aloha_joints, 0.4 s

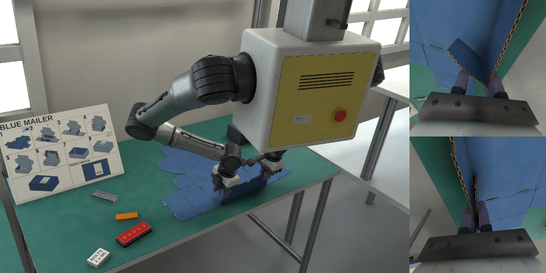R joints 55 35 -120 113 27 -63 -1, 296 -140 865, 16 5 -99, 95 27 17, 9. L joints 51 23 -120 114 27 -78 40, 246 77 867, 17 5 -98, -94 -28 -18, 34. Torso joints 542. Base. Camera -767 589 1733, 80 -34 -49, -35 -93 7
[0.892, 0.401, -2.097, 1.990, 0.477, -1.361, 0.691, 0.36, 0.964, 0.611, -2.090, 1.979, 0.472, -1.091, -0.024, 0.09, 0.542, 0.000, 0.000, 0.000]

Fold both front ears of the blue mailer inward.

[0.868, 0.330, -2.071, 1.946, 0.496, -1.393, 0.697, 0.11, 0.963, 0.610, -2.090, 1.980, 0.467, -1.092, -0.024, 0.09, 0.542, 0.000, 0.000, 0.000]
